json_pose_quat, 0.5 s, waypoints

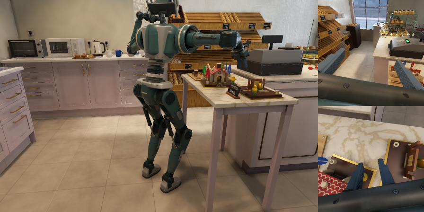R 367 -447 1015, 49 -12 -86, -22 -97 1, 32. L 363 352 1353, 91 -39 -12, -41 -88 -24, 110. Base. Camera -1009 -1085 1226, 64 69 -34, 73 -68 -1
{"right": {"position": [0.367, -0.447, 1.015], "rotation": [0.034, 0.959, -0.108, 0.260], "gripper": 0.032}, "left": {"position": [0.363, 0.352, 1.353], "rotation": [0.052, 0.709, -0.238, 0.661], "gripper": 0.110}, "base": [0.000, 0.000, 0.000]}

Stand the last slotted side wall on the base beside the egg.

{"right": {"position": [0.410, -0.284, 1.018], "rotation": [-0.045, 0.951, 0.165, 0.257]}}
